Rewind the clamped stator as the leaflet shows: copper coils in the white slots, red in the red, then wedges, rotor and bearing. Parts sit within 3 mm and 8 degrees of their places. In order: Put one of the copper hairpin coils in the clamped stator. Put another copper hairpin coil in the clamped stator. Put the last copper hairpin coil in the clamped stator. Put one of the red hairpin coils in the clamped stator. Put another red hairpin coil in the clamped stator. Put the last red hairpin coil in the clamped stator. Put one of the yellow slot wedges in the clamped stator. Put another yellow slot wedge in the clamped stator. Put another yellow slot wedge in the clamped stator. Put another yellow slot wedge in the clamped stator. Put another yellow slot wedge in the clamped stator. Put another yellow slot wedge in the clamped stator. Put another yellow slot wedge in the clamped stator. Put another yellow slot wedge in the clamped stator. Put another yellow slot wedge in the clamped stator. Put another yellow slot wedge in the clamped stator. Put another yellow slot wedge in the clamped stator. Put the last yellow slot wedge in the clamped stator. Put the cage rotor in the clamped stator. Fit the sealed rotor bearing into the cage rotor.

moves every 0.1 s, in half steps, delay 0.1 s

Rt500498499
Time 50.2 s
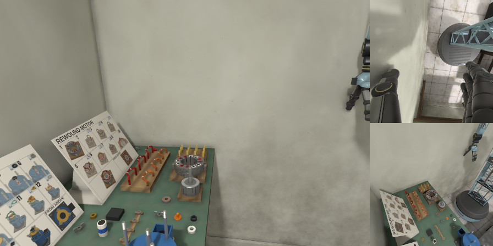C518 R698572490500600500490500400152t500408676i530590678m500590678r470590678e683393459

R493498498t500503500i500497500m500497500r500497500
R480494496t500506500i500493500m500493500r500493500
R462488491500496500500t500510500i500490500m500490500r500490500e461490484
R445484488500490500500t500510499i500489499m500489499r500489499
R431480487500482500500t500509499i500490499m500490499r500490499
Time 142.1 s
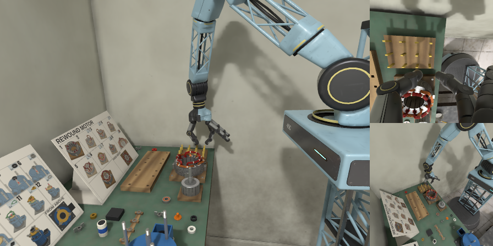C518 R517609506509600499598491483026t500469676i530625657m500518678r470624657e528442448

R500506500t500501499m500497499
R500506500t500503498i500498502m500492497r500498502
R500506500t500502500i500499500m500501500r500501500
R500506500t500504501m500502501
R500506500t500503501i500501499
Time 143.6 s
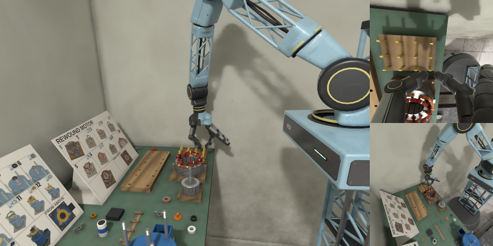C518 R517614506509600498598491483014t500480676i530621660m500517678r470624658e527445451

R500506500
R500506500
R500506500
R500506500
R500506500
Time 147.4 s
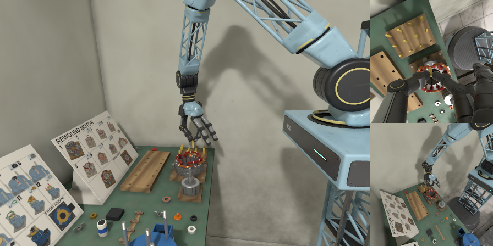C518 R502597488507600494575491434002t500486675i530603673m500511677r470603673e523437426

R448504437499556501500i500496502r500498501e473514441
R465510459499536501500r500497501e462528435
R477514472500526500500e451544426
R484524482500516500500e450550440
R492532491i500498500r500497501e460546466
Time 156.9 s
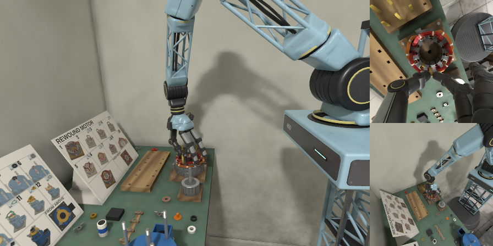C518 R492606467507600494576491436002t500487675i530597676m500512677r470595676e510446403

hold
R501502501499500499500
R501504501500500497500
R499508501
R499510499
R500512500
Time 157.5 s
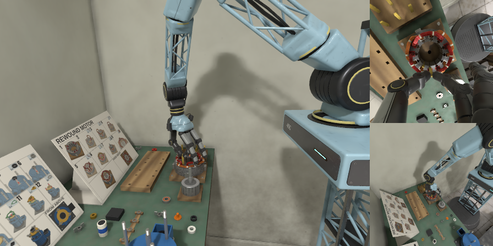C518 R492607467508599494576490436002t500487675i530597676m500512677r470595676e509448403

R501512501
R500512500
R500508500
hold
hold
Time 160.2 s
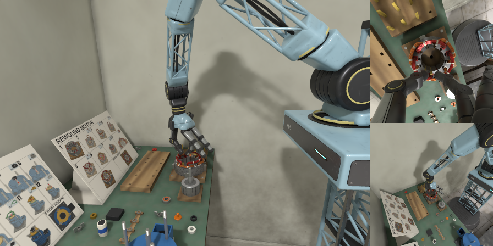C518 R495606477509600495583490446013t500481676i530623659m500517678r470624658e510447413

R544516617500456500500
R545522614501458501500
R536528595501466501500i500503497
R527538568501476501500
R514540536501486501500
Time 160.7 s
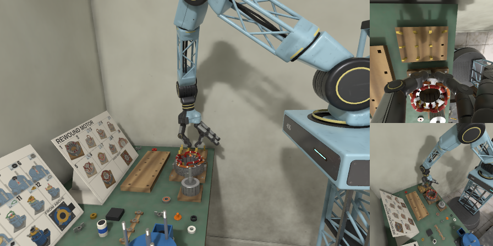C518 R505610503509600497597491477013t500481676i530622659m500517678r470624657e512452433

R504532513
R501518501
hold
hold
hold
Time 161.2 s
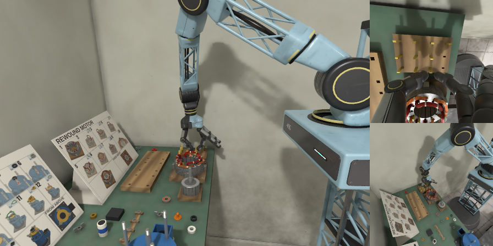C518 R507617507509600498598491483013t500481676i530622659m500517678r470624657e512456440

hold
R500504500
R500510500
R500516500
R501518499
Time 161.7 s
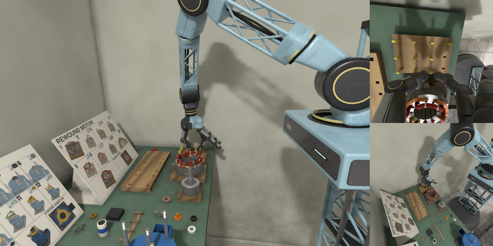C518 R507619508508600499598491483013t500481676i530622659m500517678r470624657e511457441

R501514499
R500510500t500501500i500503498m500499500
R500506500t500504500m500496500
R500504500
Rt500504500m500496500
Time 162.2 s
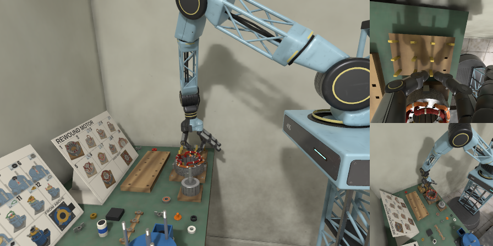C518 R507622507508600498598491483008t500483676i530624657m500514678r470624657e511459442

Rt500504500m500496500
Rt500502500m500500501
Rt500504498i500498502m500493497r500498501
R501498499t500508496i500493506m500485493r500494505
R501484499t500512495m500479490r500493506
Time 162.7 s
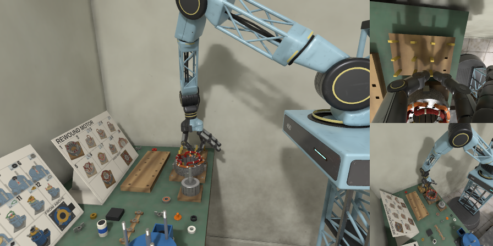C518 R507622507508600499598491483004t500485676i530624658m500513678r470623658e511459442

R500462500t500511495i500492506m500481491r500492506
R500430500t500512495i500492506m500481491r500492506
R499406496i500492506r500492506
R494406476i500492505r500492505
R488424451i500492505r500492505
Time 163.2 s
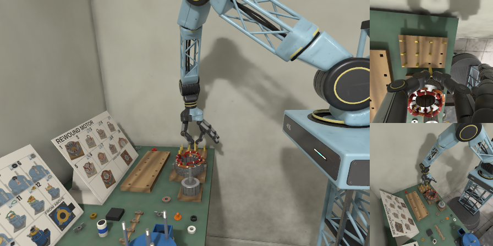C518 R507606507508600499598492483002t500486675i530612667m500511677r470612667e515450436

R481458420i500492505r500492505
R474482391i500492505r500492505
R470496376i500492505r500492505
R470500376499500499500
R475506390
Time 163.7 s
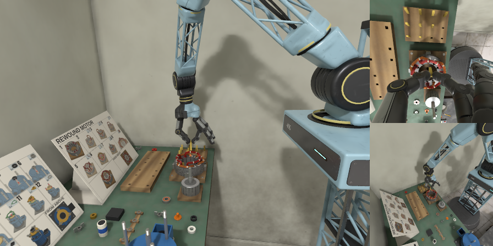C518 R500598478508600499598492483002t500486675i530599675m500511677r470599675e519438412

R480512410
R486524443
R493534474
R497534494
R500524500
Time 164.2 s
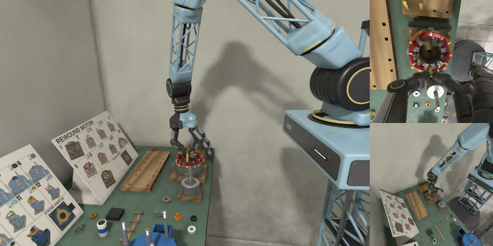C518 R497604465509600498598491482002t500486675i530598676m500511677r470598676e516440405

R501510501
hold
R500500500
hold
hold
R500500500499498499500e501500504
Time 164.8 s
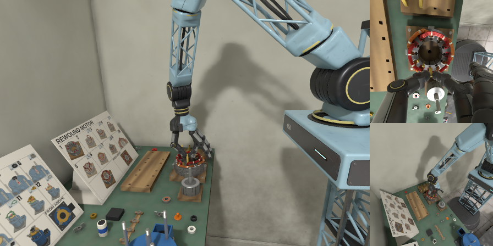C518 R497606465509600498598491483002t500486675i530598676m500511677r470598676e515441406

R500502500e498502504
R500506500500498497500e496506504
R500510500e494508503
R500512500500500500500e494508505
R500512500
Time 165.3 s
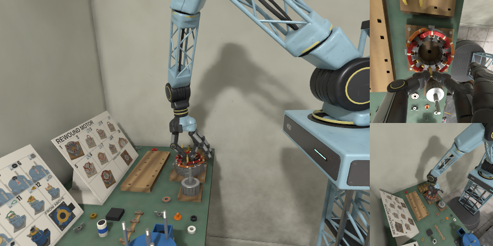C518 R497607465510599498598490484002t500486675i530598676m500511677r470598676e514442407

R500512500
R500510500
R500506500
hold
hold
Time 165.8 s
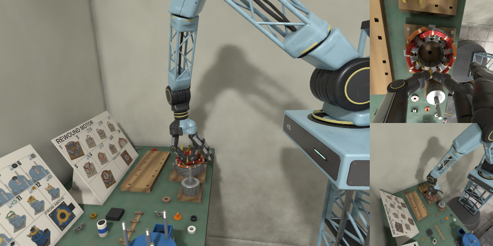C518 R497610465510599498598490484002t500486675i530598676m500511677r470598676e513444408

Rt500510496m500483493r500501499
Rt500505498m500492497
Rt500499500m500500501r500500501
Rm500501500r500500501
Rt500499500r500499501
Rt500499500m500500499
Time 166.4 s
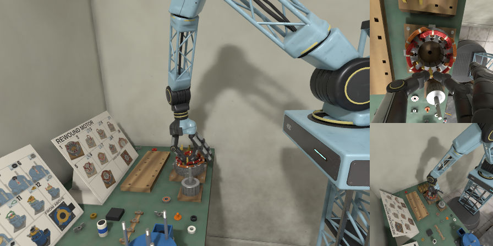C518 R497610465510599498598490484006t500484675i530598676m500513678r470600675e513444408

Rt500498500m500501499r500498500
Rt500497499m500502499r500497501
Rr500505497
Rt500499500i500506497m500502500r500511494
Rt500499501i500515491m500502501r500520489
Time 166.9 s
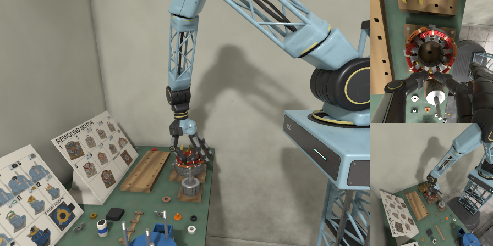C518 R497610465510599498598490484010t500482675i530598675m500515677r470589681e513444408

Ri500519487r500526484
Ri500517488r500522486
Ri500512491m500501500
Ri500508493m500501500r500514488
Ri500505496r500509492
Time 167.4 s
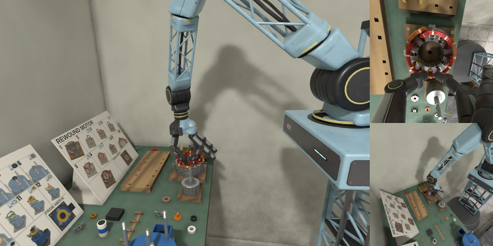C518 R497610465510599498598490484013t500481676i530622659m500517678r470617664e513444408

R503492503t500499500r500508493
R502482509i500505496r500508493
R507476531
R514480563i500502498r500504496
R521492594r500501499
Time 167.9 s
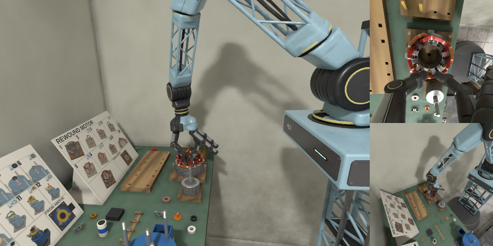C518 R498606469510600498598490484014t500480676i530625657m500517678r470625657e515442409

R526506612
R527514622r500503497
R529514623501500501500r500503497
R527514619
R525516613501502501500
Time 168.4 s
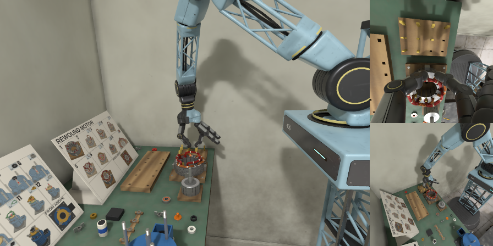C518 R505608499510600498598490484014t500480676i530625657m500517678r470623659e514448428

R520528590
R514538560
R507538529
R501528510
R501516501501500501500
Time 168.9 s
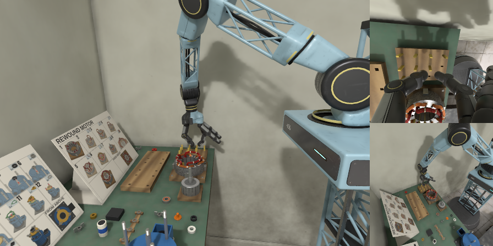C518 R509617517509600498598490483014t500480676i530625657m500517678r470623659e512459446

hold
hold
R499500499
hold
hold
R500504500
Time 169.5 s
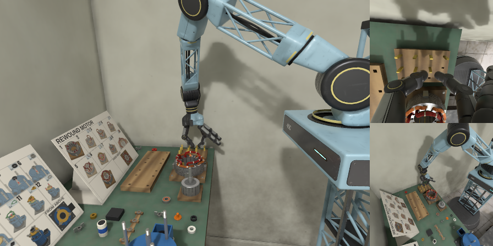C518 R509618517509600498598491483014t500480676i530625657m500517678r470623659e513459446

R500508500
R500514500
R500516500501502501500
R500516500
R501512499t500502500m500499500r500502498
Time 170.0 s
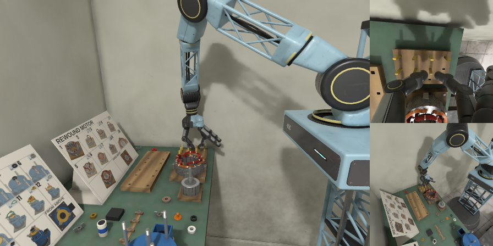C518 R509621517508600498598492482014t500480676i530625657m500517678r470623659e512461448

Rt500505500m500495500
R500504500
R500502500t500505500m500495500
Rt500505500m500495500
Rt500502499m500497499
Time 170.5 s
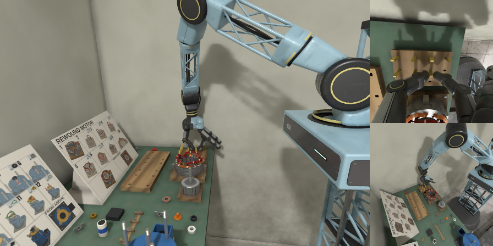C518 R509622517508600498598492482006t500485676i530625657m500513678r470622660e512461448

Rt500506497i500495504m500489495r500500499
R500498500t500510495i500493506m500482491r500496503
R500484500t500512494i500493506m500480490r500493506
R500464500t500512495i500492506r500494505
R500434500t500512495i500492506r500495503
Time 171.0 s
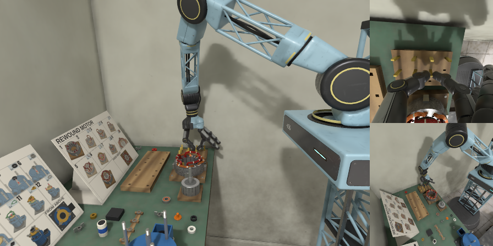C518 R509620517508600498598492482002t500486675i530618662m500512677r470614666e513459447

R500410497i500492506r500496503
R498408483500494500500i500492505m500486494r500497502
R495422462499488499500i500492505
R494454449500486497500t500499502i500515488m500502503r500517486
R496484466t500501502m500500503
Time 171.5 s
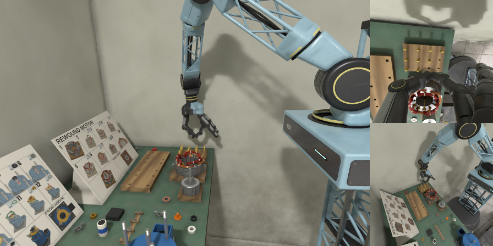C518 R508599511508600499599492488000t500489674i530607670m500507676r470608670e519445434

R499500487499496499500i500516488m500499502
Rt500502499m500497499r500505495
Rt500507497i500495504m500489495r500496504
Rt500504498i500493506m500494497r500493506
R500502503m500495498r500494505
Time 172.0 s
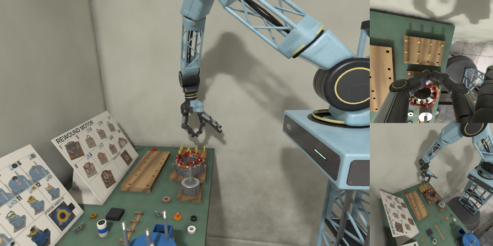C518 R508599508509600499599491490000t500488676i530622660m500507678r470623659e519444433

R501510513500504500500t500500499i500500501m500500499r500499501
R502524523500506500500t500495500i500504496m500506500r500505496
R504546534500510500500t500492500i500506495m500509500r500506495
R505562538500510500500m500509500r500504496
R503568527501508501500m500506500
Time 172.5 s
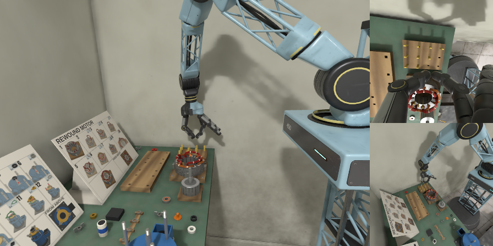C518 R508604513509600498599491486004t500485676i530620661m500512678r470622659e516449438

R502560511
R501542501
R500524500
R500512500
hold
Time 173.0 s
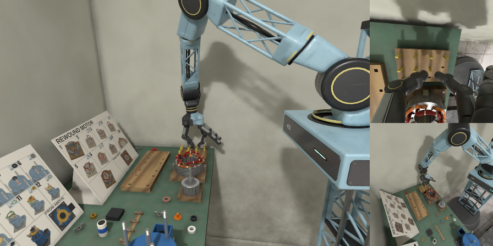C518 R509617517509600498598491483014t500480676i530624658m500518678r470624657e513458445

hold
R500502500
R500508500
R500514500
R500516500500502500500
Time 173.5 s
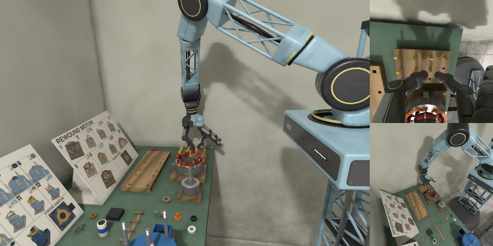C518 R509619517508600499598492483014t500480676i530624658m500518678r470624657e512459446

R500514500
R500512500t500502500m500499500
Rt500505500m500496500
R501504499
Rt500505500m500496500
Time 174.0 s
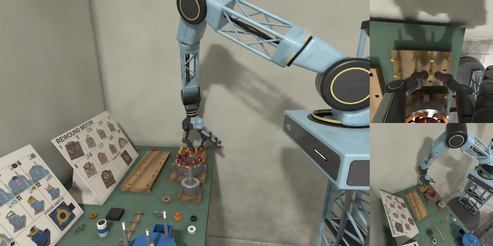C518 R509622517508600499598491482008t500483676i530624658m500515678r470624657e511462448

R500500500t500505500m500495500
Rt500502500
Rt500504498i500499500m500493497r500499502
R500498500t500508496i500496503m500486494r500494505
R500484500t500513494i500492506m500481490r500493506
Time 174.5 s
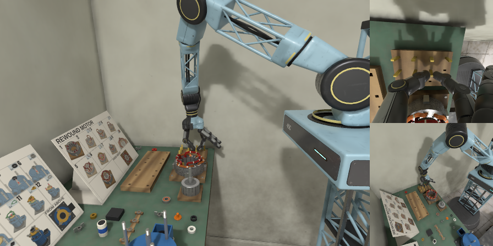C518 R509622517508600499598492482003t500486676i530620661m500512678r470624658e511462448

R500464500i500492506r500490508
R501434499t500513494i500495504m500480491r500493505
R500410497i500498502m500481491r500496503
R498408483499494499500r500498501
R495422462499488499500i500499501
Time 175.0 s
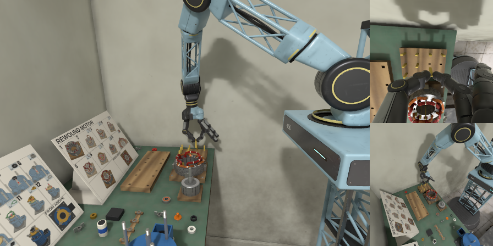C518 R508604515508600499598492484002t500487675i530609669m500512677r470607671e516450440

R492452429499480499500
R489476399500472500500
R487494382500466500500
R484498376499464499500
R486500375499462499500
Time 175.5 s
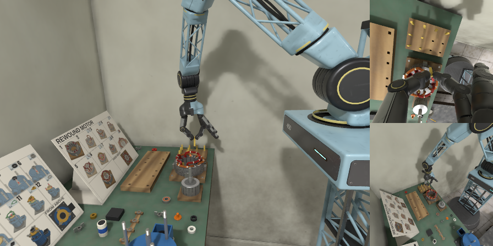C518 R506598493508600501600492506002t500487675i530607671m500512677r470603673e521439426

R486502378499464499500
R489506396500470500500
R491512419500476500500
R494524452499486499500
R497534479499494499500
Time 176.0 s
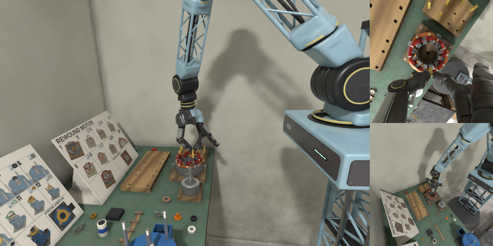C518 R503600466508600503594492533002t500487675i530607671m500512677r470603673e525432410

R499532496
R501522501
R500510500
hold
hold
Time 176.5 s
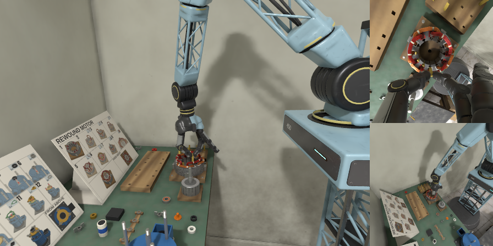C518 R502606465508600503594491534002t500487675i530607671m500512677r470603673e521436412

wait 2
R499502501501500501500
R499506501503500500500
R500508500
R500510500
R501512501
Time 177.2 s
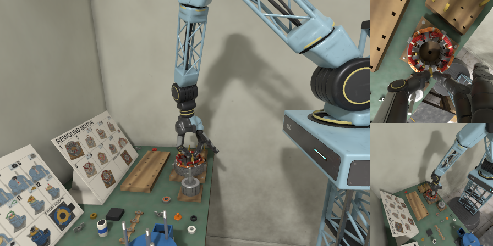C518 R502607465508600504594491534002t500487675i530607671m500512677r470603673e520436412

R501512501
R499512499
R499508499
R500500500
hold
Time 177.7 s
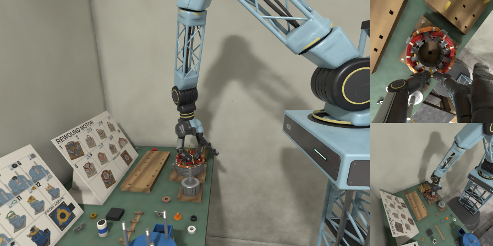C518 R502609465508600504594491534002t500487675i530607671m500512678r470603673e519438413

hold
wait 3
Rt500511496i500501499m500482492
Rt500505498i500501500m500492497r500502499
Rt500499500m500500501r500501500
Ri500501499m500501500
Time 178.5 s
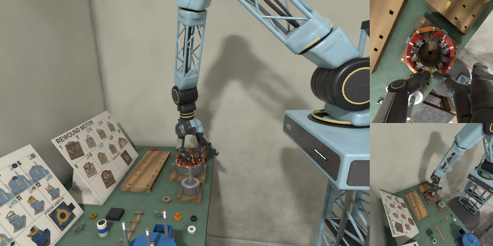C518 R502609465508600504594491534003t500487675i530606672m500513678r470603674e519438413

Rt500499500
Rt500499500i500499501m500500499r500499500
Rt500497500i500502499m500501499r500504498
Rt500495500i500503498m500502499r500503499
Rt500495500i500503498r500504498
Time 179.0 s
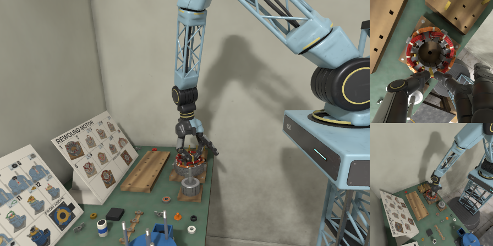C518 R502609465508600504594491534007t500485675i530607671m500515678r470604672e519438413

Rt500495500
hold
Rt500497501
R500500500
hold
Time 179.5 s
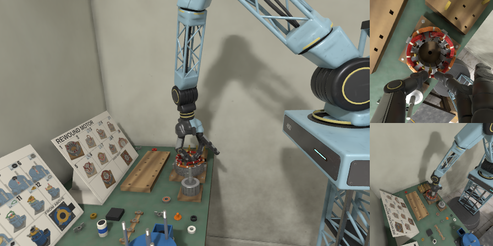C518 R502609465508600504594491534013t500481675i530609669m500517677r470607671e519438413

hold
hold
R500492503500502500500t500500501
R500484511500504500500
R496480534500512500500t500501500i500505496r500506496
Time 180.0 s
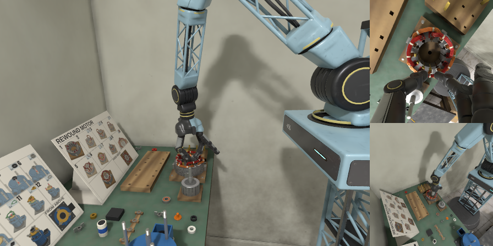C518 R502607466508600504594491533014t500480676i530609669m500517677r470607671e520437413

R493484561500520500500i500507495m500500501r500508494
R488496587499528501500i500506496r500513490
R485508606499536501500i500512490
R487514613500538500500
R487516613500538500500i500508493r500505496
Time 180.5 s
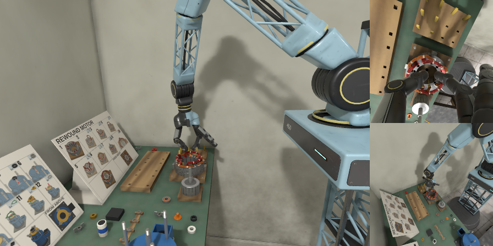C518 R500607486509600501599491510013t500481676i530618663m500517678r470616664e516442420

R488520603499534501500i500505496r500505496
R489524592500530503500t500499500m500501500r500505496
R492534562501522501500r500505496
R496538534501512501500r500504496
R498534513r500503497
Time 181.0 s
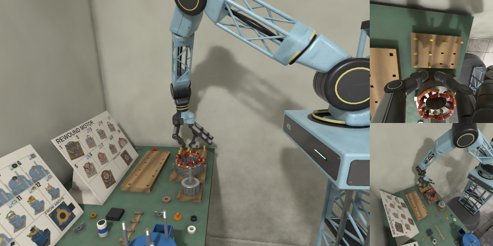C518 R497615509509600498598491483014t500480676i530625657m500518678r470622659e508459436

R500522506
R500510500
hold
hold
hold
R500504500
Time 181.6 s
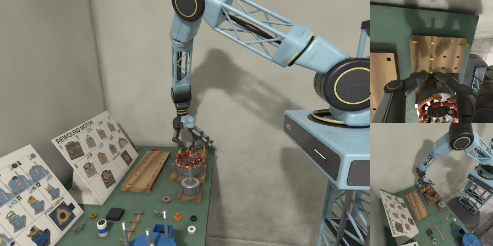C518 R497618509508600498598492483015t500480676i530625657m500518678r470624657e508460438

R500508500
R501514499501502499500
R501516499
R501516499
R500510500t500501500m500498500
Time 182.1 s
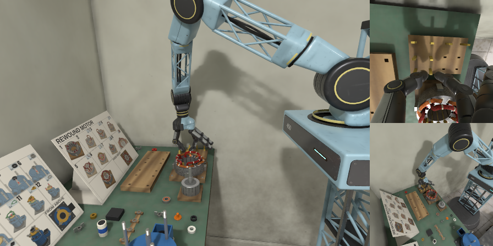C518 R497621509509600499598491482015t500480676i530625657m500518678r470624657e506463438

R500506500t500504500m500494500
hold
R500502500t500504500m500494499
Rt500504500m500494499
Rt500499500m500498499
